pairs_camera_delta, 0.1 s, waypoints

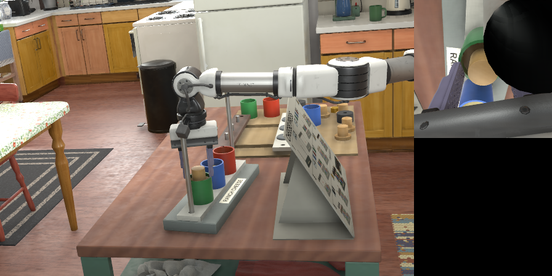R -21 82 1426, 10 94 31, -99 9 4, 50. Base. Camera 1501, -10 -94 -31

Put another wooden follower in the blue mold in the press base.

position x=-1 y=-20 z=-6 rotation rx=-0.2 ry=-0.1 rz=+0.1 | base forward=+0 left=+0 turn_left=+0.0
